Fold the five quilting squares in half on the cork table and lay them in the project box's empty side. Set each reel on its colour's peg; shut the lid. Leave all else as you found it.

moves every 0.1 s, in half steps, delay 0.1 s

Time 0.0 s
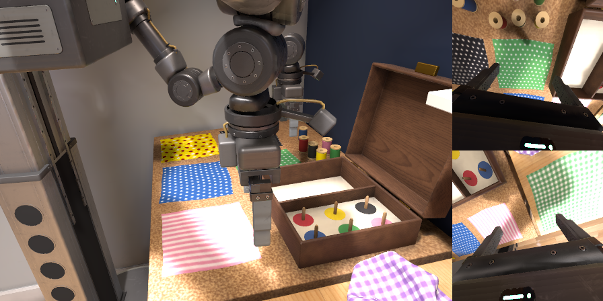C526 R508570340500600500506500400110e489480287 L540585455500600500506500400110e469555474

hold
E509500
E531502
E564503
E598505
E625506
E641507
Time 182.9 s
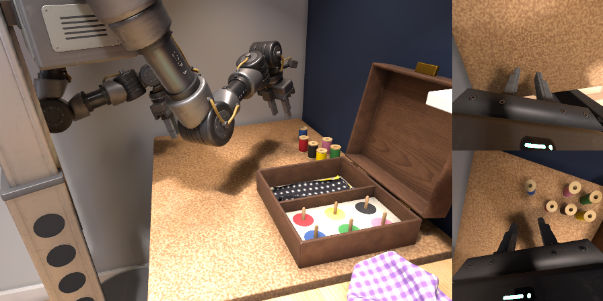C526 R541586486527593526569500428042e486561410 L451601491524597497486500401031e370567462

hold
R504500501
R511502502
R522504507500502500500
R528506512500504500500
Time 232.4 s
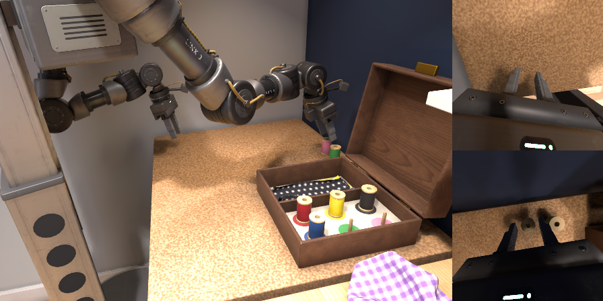C526 R576603473536593510529500404044e499552418 L451601491524597497486500401031e370567462

R500528500
R500524500
R498516499
R499510497
hold
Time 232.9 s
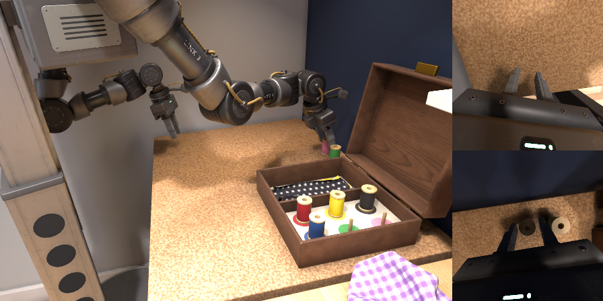C526 R576608473536593510529500404044e498552418 L451601491524597497486500401031e370567462

R500502500
hold
R500500500500500500460
R500500500500500500460
R500500500500500500460
R500500500500500500460
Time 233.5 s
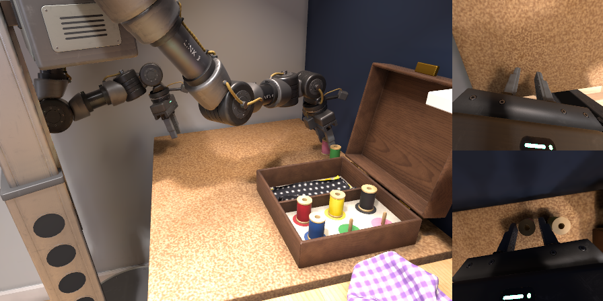C526 R576608473536593510529500404033e498552418 L451601491524597497486500401031e370567462

hold
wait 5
R500492500
R500480500
R498462499
R495446497
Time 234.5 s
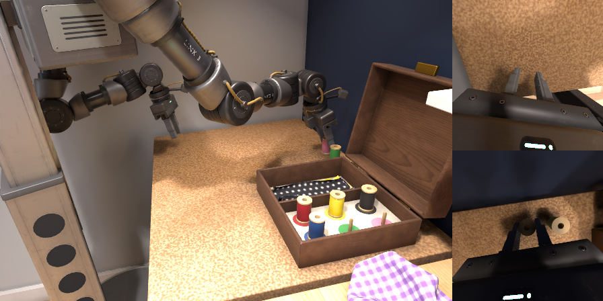C526 R576607473536593511529500404030e498552418 L451601491524597497486500401031e370567462

R482432490500502500500
R466426482500504500500
R449432468501506498500
R442444454500508500500
R446462434500510500500
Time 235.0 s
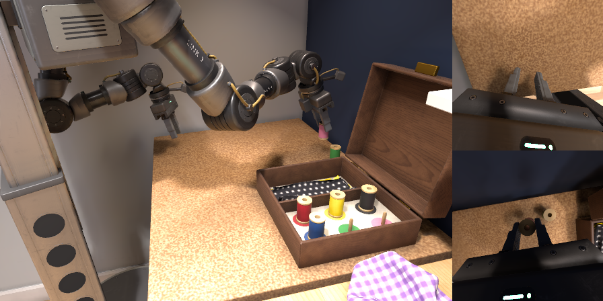C526 R569590469537592510526500403030e501555406 L451601491524597496486500401031e370567462

R458474419500510500500
R471484408500510500500e524506400
R481486403500510500500
R491490400498512499500
R501492399498512499500
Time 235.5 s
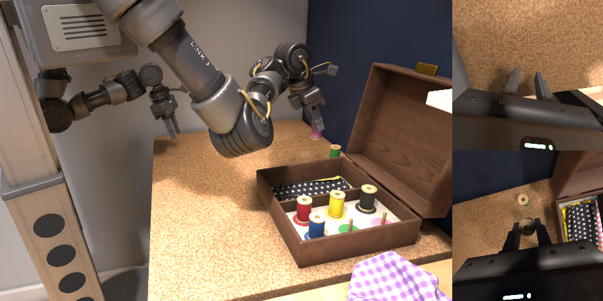C526 R561584449538592508518500402030e506557382 L451601491524597497486500401031e370567462

R508492399498512499500
R512492400500512500500
R513494402500512500500
R516496402500512500500
R517498403499512497500
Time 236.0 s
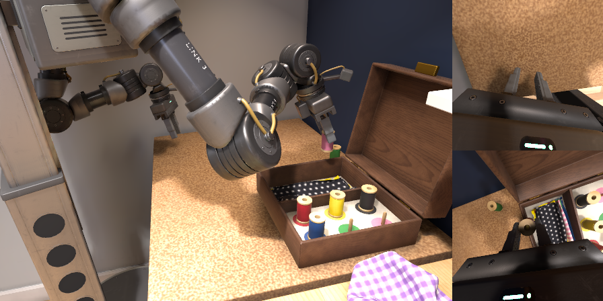C526 R563583425539592504508500400030e504557364 L451601491524597497486500401031e370567462

R520498403499512497500
R523500402499512497500e482498452
R524500403498512499500e482498459
R526502404498512499500
R526502404498512499500
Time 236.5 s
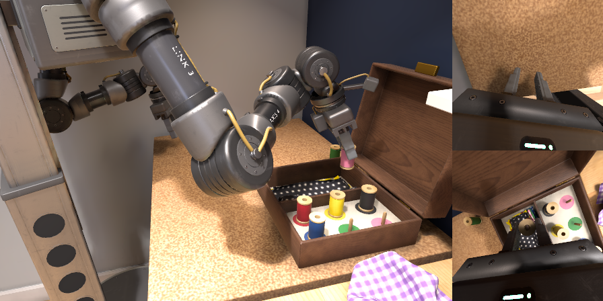C526 R568582402541591500499500400030e499558354 L451601491524597497486500401031e370567462

R527502407498510499500e465518498
R529502411498508499500
R527508421498506499500
R524510436498506499500
R517512456
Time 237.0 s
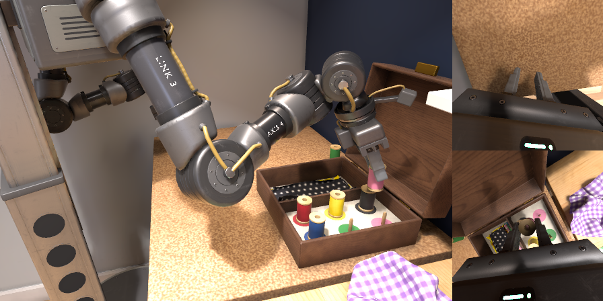C526 R574583380541591497492500400030e492562356 L451601491524597497486500401031e370567462

R513508473
R506506487
hold
hold
hold
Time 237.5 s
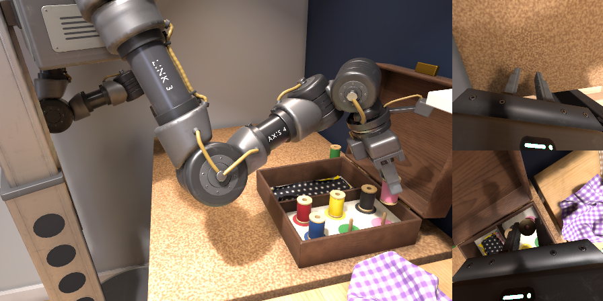C526 R576585375541591496491500400030e491562359 L451601491524597497486500401031e370567462

hold
R500504500
R500510500
R500516500
R501520498
R502524497
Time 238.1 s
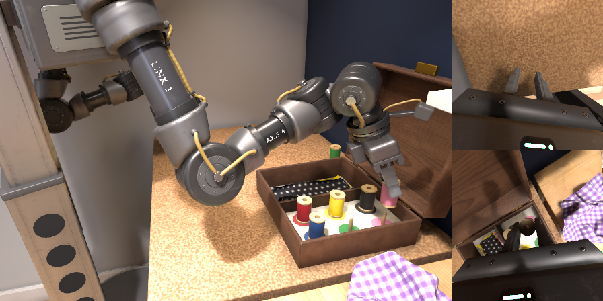C526 R577588375541591496491500400030e490564362 L451601491524597497486500401031e370567462

R501526498
R498528499
R500528500
R500528500
R500534500
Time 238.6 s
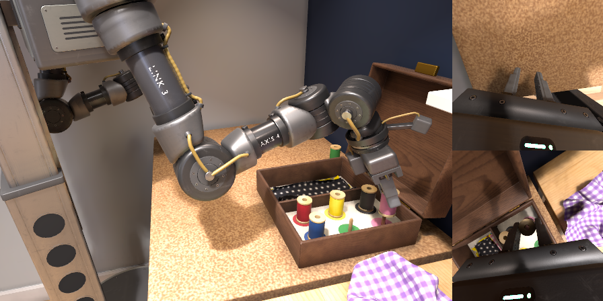C526 R577592375542591496491500400030e487566369 L451601491524597497486500401031e370567462

R499544502
R500540500
R501524498
R499510497
hold
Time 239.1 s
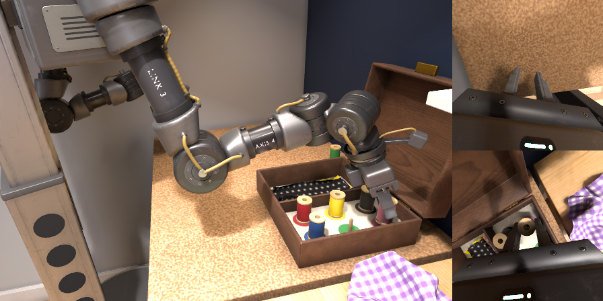C526 R576600375541591496491500400029e484567378 L451601491524597497486500401031e370567462

R501504498
hold
hold
hold
R500500500
R499502502
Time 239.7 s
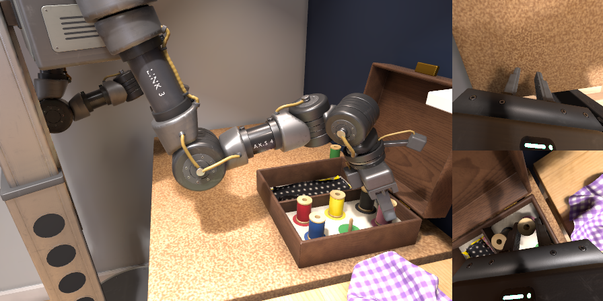C526 R576600375541591496491500400029e484567380 L451601491524597497486500401031e370567462

R499504502
R499506502
hold
R502502501
hold
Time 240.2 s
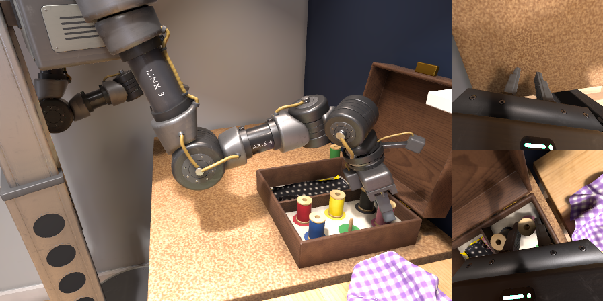C526 R576601375541591496491500400029e483567381 L451601491524597497486500401031e370567462

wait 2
R498500499500500500510
R500500500500500500507
hold
R500498500
R500496500
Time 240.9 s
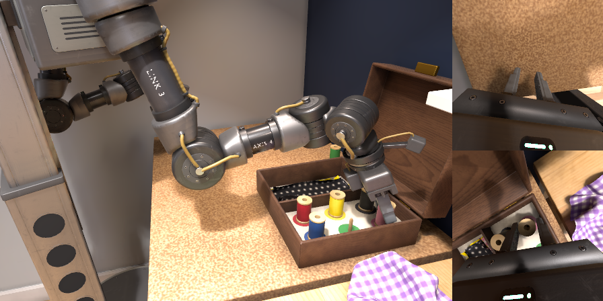C526 R577601375541591496491500400036e484567382 L451601491524597497486500401031e370567462

R498492499
R500482500
R500470500
R500462500501500498503
R500460500
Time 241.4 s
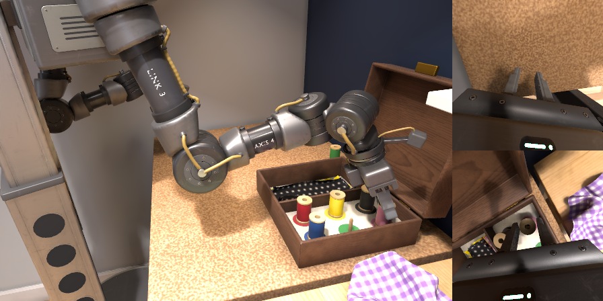C526 R577597375541591496491499400036e485567374 L451601491524597497486500401031e370567462

R500464500
R500474500
R500486500
hold
hold
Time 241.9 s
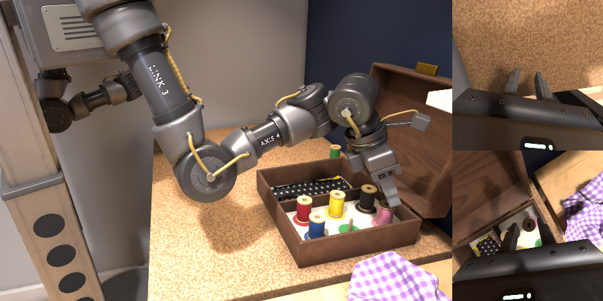C526 R577591375542591496491500400039e488565366 L451601491524597497486500401031e370567462

hold
R496496507e511492483
R492490519499500502503e513490470
R485484536e515486457
R479482553501498503504e517484454
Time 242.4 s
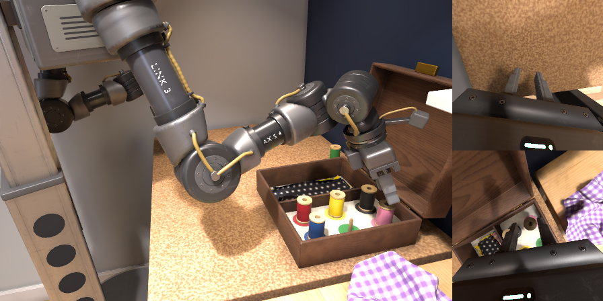C526 R576590377542591496491500400039e489564364 L451601491524597497486500401031e370567462

R472484573502496501500e525482459
R468490590502494501500
R467496603502494501500
R468498609501492503500
R468498609501490503500
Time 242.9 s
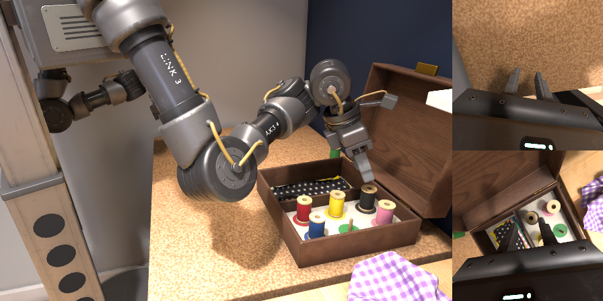C526 R569587397541591497494500400043e497559355 L451601491524597497486500401031e370567462

R472496609502490501500
R475498609502490501500
R477498610502490501500
R480500612501490503500
R484502613502490501500
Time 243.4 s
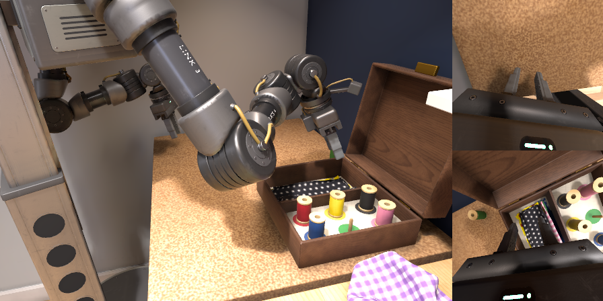C526 R562587422540592500502499400043e504557366 L451601491524597497486500401031e370567462

R490506611502490501500
R494508609502488501500
R508512607501488503500
R524520601501490503500
R551528578501492503500
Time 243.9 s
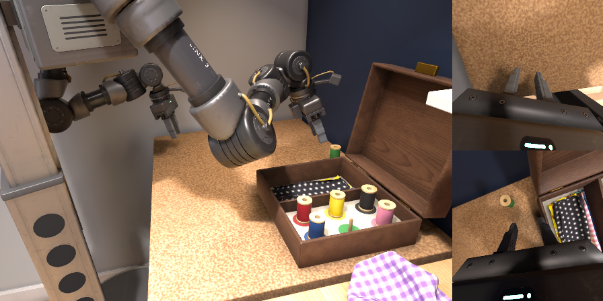C526 R561589446538592503510500400043e505558383 L451601491524597497486500401031e370567462

R572532551
R575536524
R564538509
R542532499
R524526497
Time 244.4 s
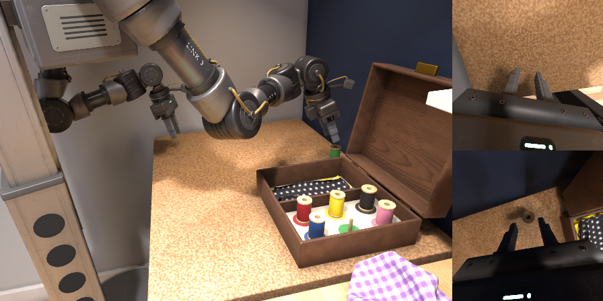C526 R575597459536593505513500401043e501556406 L451601491524597497486500401031e370567462

R509522497
R502522497
R499526497
R501528498
R500528500
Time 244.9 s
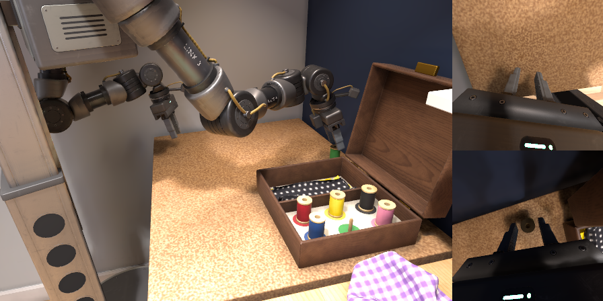C526 R578603458537593505513500401043e499555410 L451601491524597497486500401031e370567462

R500524500
R498518499
R501510498
hold
hold
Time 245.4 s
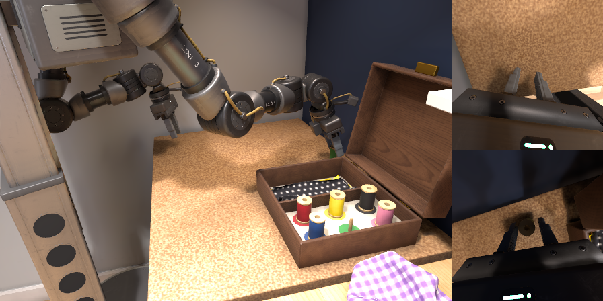C526 R578608458537593505513500401043e498556410 L451601491524597497486500401031e370567462

hold
R500498500500500500460
R500500500500500500460
R500500500500500500461
hold
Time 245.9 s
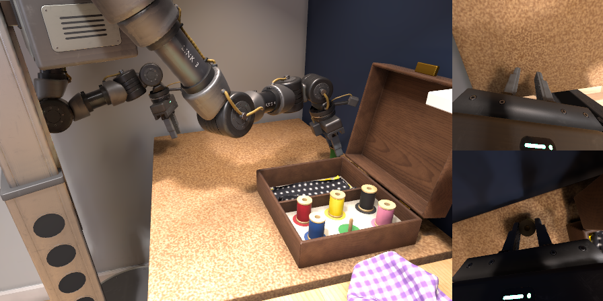C526 R578608458537593505513500401030e498556410 L451601491524597497486500401031e370567462

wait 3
Re505504482
Re512506467
Re517506461
Re516502465
Re517500468
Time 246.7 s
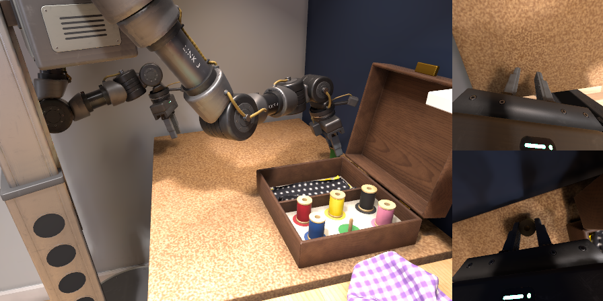C526 R578608458537593505513500401029e500556404 L451601491524597497486500401031e370567462

R500500500e519498469
R500498500e517496475
R500490500
R497476501
R490458500
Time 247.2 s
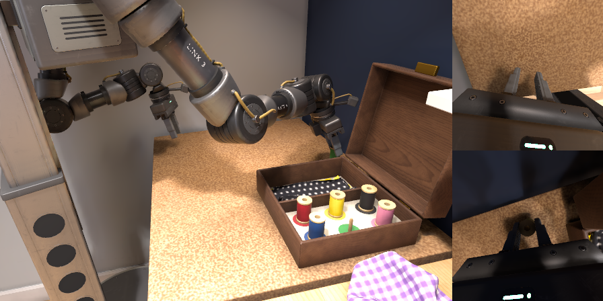C526 R578607458537593505513500401029e504556400 L451601491524597497486500401031e370567462

R477444499
R457438493
R440438486
R429442473498502499500
R430448460499504497500
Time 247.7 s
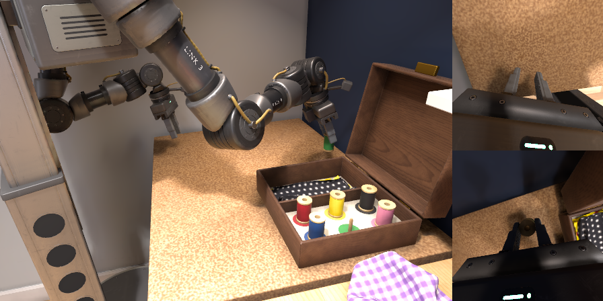C526 R569593456537593505513500401029e500559394 L451601491524597497486500401031e370567462

R435458442501506498500
R447468425500506500500
R457478413500508500500
R469484407498508499500
R478488403498508499500
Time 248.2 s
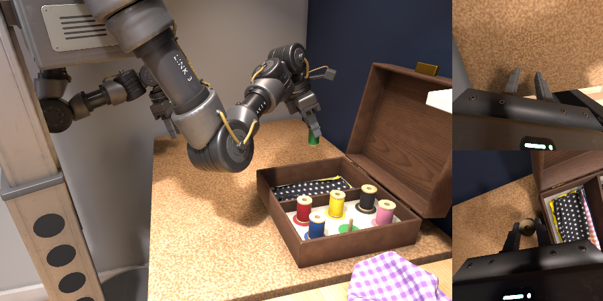C526 R556585441539592504508500400029e493564378 L451601491524597497486500401031e370567462

R485490401498508499500
R491494400498508499500
R495496400499508497500
R500498401499508497500
R505498400
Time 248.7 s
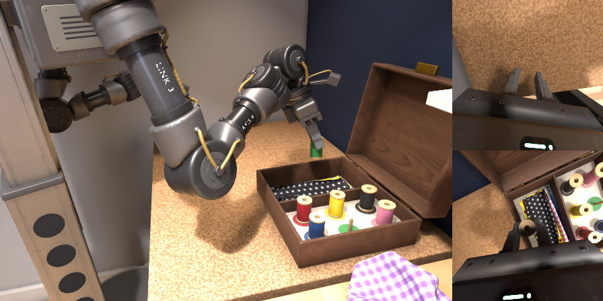C526 R553583419540592501503500400029e485566366 L451601491524597497486500401031e370567462

R508500399500506500500
R508500402498506499500
R510500400498508499500
R514500401498506499500
R516500402500506500500
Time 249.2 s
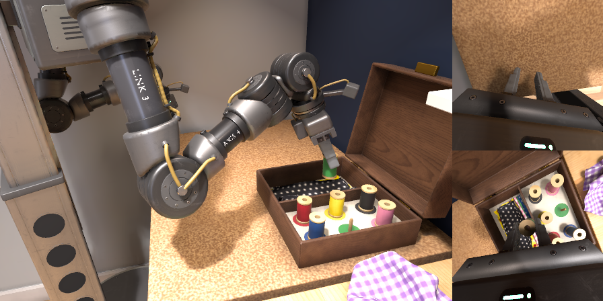C526 R555583393541591499497500400029e472568360 L451601491524597497486500401031e370567462

R516502409498504499500
R514508422498504499500
R511512437
R508512460
R504508476
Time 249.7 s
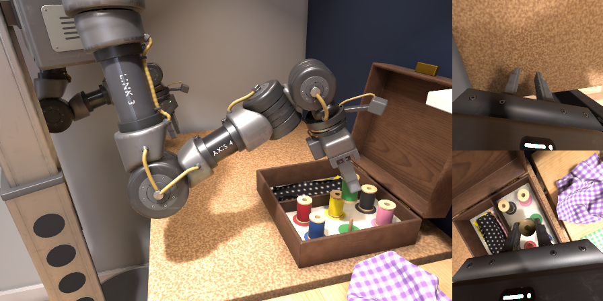C526 R558584374541591498495500400029e468570365 L451601491524597497486500401031e370567462

hold
R501502496
hold
hold
R501500503
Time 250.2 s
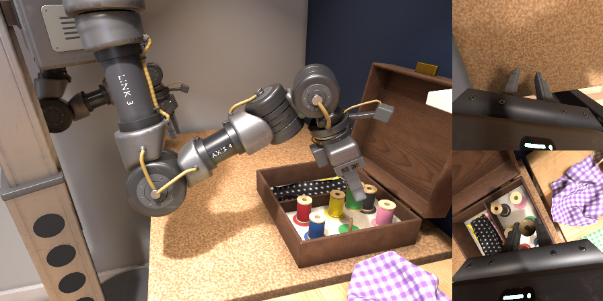C526 R558585371541591497494500400029e467570366 L451601491524597497486500401031e370567462

R501504503
R502510501
R500514500
R500520500
R500524500
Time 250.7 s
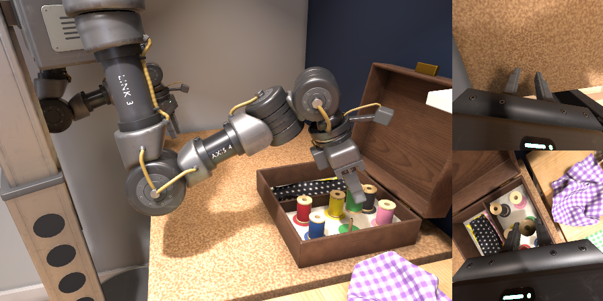C526 R558587372541591498494500400029e467570367 L451601491524597497486500401031e370567462

R499528502
R500526500
R498528499
R500528500
R500528500
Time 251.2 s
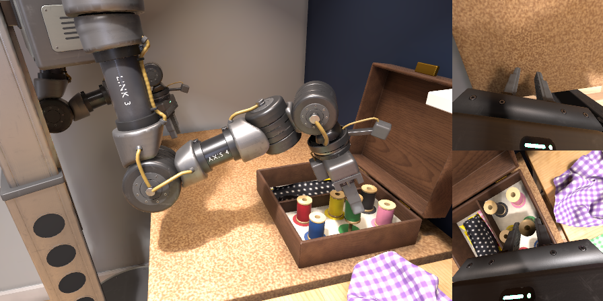C526 R558593371541591498494500400029e464571371 L451601491524597497486500401031e370567462

R500526500
R500522500
R500518500
R500514500
R500508500
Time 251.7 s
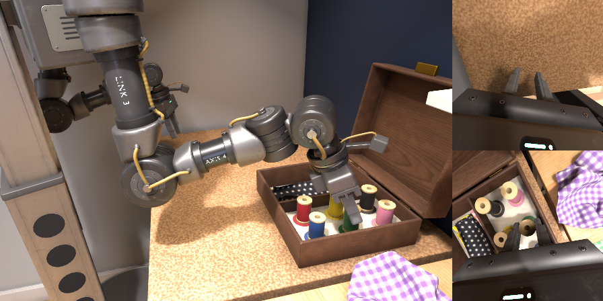C526 R558599372541591498494500400029e462571375 L451601491524597497486500401031e370567462

hold
hold
hold
R500502500500500500510
R500500500500500500508
hold
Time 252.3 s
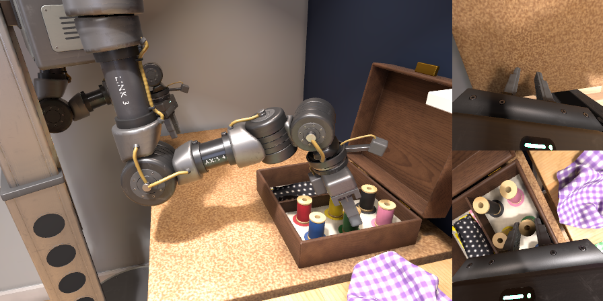C526 R558600372541591498494500400033e462571376 L451601491524597497486500401031e370567462

hold
R500498500
R500494500
R500488500
R500480500
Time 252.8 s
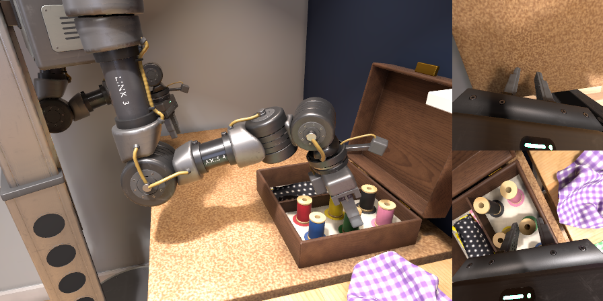C526 R559599372541591498494500400037e462571376 L451601491524597497486500401031e370567462

R500472500500500500503
R500466500
R500464500
R499472502
R500482500
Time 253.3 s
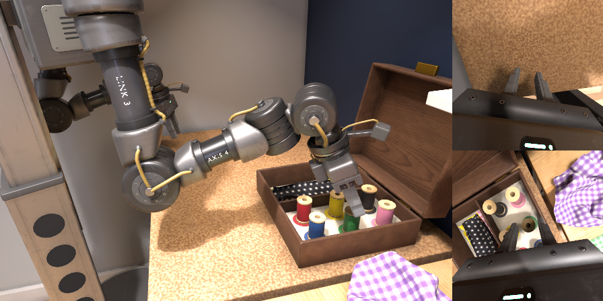C526 R558592372541591497494500400040e464571370 L451601491524597497486500401031e370567462

R500492500
hold
hold
hold
R500492500e498492499 L500492500e500492500
R500476500e498476499 L500476500e500476500
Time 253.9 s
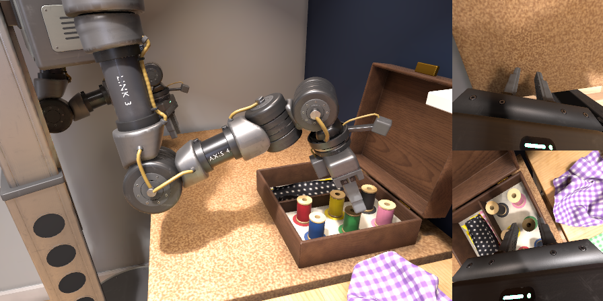C526 R558590372541591498494500400040e465570369 L451601491524597497486500401031e370567462

R500458500e498460499 L500458500e500460500
R500446500e501452496 L500446500e503452499
R500440500e504450493 L500440500e504452498
R500446500e502452494 L500446500e504452498
R500450500e498454499 L500452500e501454498
